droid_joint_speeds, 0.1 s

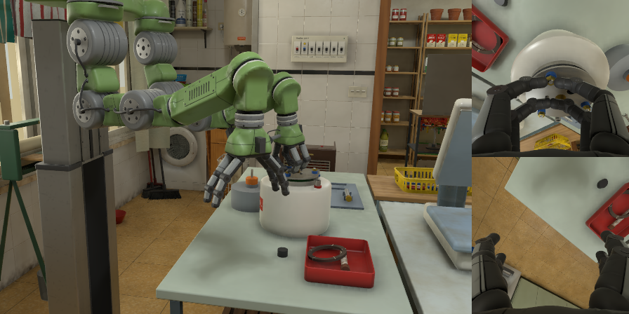R joints 23 -2 84 32 62 -150 -2, 506 -376 228, 0 1 -100, 76 66 0, 126, tips 19 -85 140, 18 85 140, -18 85 140, -18 -85 140. L joints -24 18 42 57 111 146 96, 576 25 188, 13 13 -98, -71 71 0, 8, tips 19 12 130, 18 -12 131, -18 -5 130, -18 6 130. Torso joints 765. Base. Camera 646 -1235 503, -19 96 -21, 98 19 1

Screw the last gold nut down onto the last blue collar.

[0.00, 0.00, 0.00, 0.00, 0.00, 0.00, 0.00, 0.00, 0.000, 0.000, 0.000, 0.000, 0.000, 0.000, 0.000, 0.000, 0.000, 0.000, 0.000, 0.000, 0.10, -0.19, 0.17, 0.06, 0.62, -0.41, -1.70, 1.00, 0.000, 0.000, 0.000, 0.000, 0.000, 0.000, 0.000, 0.000, 0.000, 0.000, 0.000, 0.000, 0.000, 0.000, 0.000, 0.00]
